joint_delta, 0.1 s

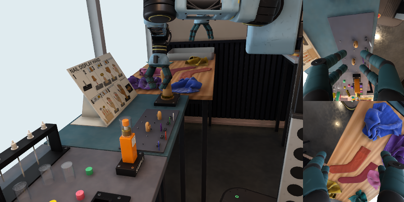R joints 94 74 -84 96 92 -100 -25, 462 -402 1118, 0 0 -100, 67 74 0, 112, tips 19 -66 131, 19 66 131, -19 66 131, -19 -66 131. L joints 100 39 -114 106 -92 85 -104, 439 193 990, -4 26 -97, -99 -17 -1, 27, tips 18 22 131, 19 -22 131, -19 -22 131, -19 22 131. Torso joints 787. Base. Camera -27 976 1275, 51 -78 -36, -85 -52 -7

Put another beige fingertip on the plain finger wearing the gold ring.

R496501498501498506500500 L456551459515433446472499t500500500i500500500m500500500r500499500 T504 B500500500
